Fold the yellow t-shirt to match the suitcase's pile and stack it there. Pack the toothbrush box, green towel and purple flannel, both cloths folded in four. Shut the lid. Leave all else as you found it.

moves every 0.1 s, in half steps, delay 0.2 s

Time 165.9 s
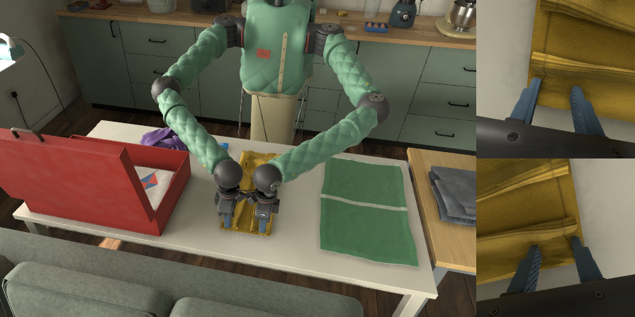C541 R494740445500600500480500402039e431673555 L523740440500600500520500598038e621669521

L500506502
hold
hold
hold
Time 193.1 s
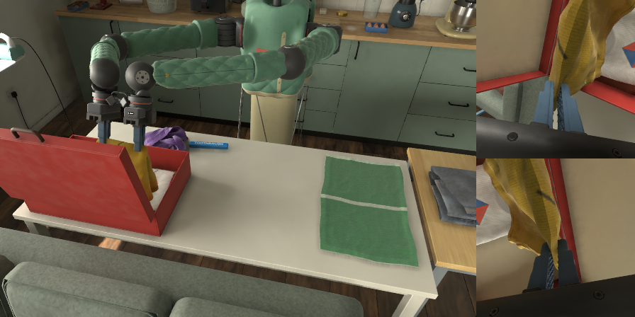C541 R397672461491589456482455413008e371649605 L426672455492589455518545587007e546633535

hold
hold
hold
hold
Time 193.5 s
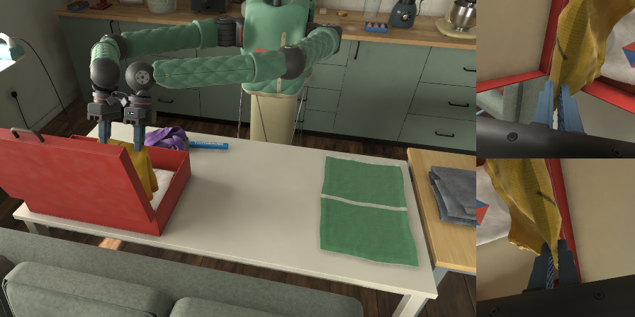C541 R398672461491589456482455413008e372649605 L426672455492589455518545587007e546633535

hold
hold
hold
hold
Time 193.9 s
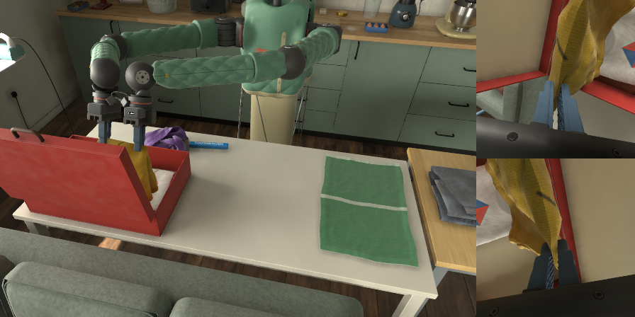C541 R398672461491589456482455413008e372649605 L426672455492589455518545587007e546633535

hold
hold
R502496496498500502500 L504498498498500502500
R501498490496500502500 L501498490496500502500
R501500480494500500500 L501502480494500502500
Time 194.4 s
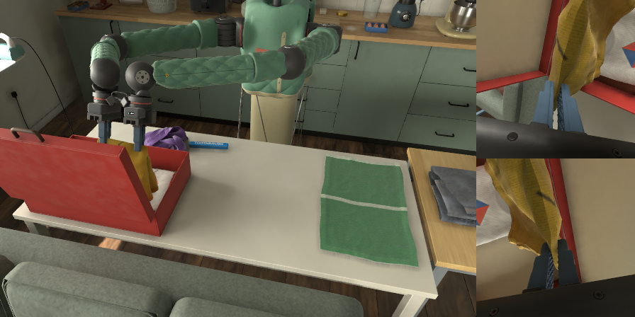C541 R398672461491589456482455413008e372649605 L426672455492589455518546587007e546633535

R498504474492500500500 L498506474492500502500
R496512470488500503500 L498512472490500503500
R496518468486498503500e513514477 L498516470488500503500
R496522474486498503500e509518483 L498522474488500503500
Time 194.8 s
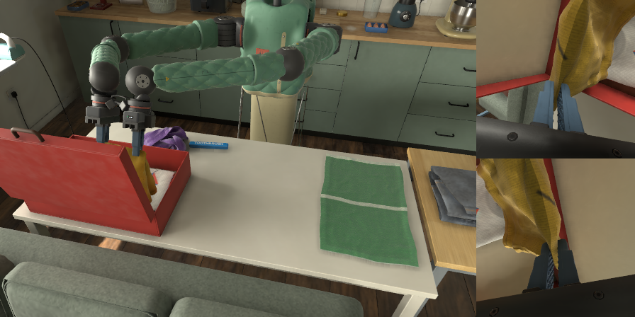C541 R397673456490587452482451415008e373650603 L425674450490587451517550585007e544634535

R499526480486500503500 L499526480488500503500
R499534490488500503500 L501532490488500503500
R500532498492500502500 L504532498492500502500
R505526514 L507526516496500502500
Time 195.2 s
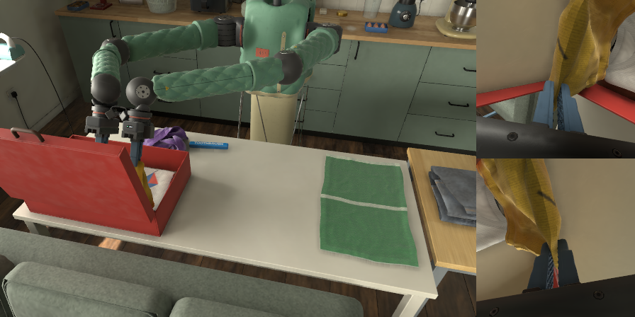C541 R396680450489582444484443419008e373653603 L424680444489582445516557581007e543637535

R510516529 L508516532
R511506541 L513508541
R511504543 L513506543e502508498
R513508541 L511506541
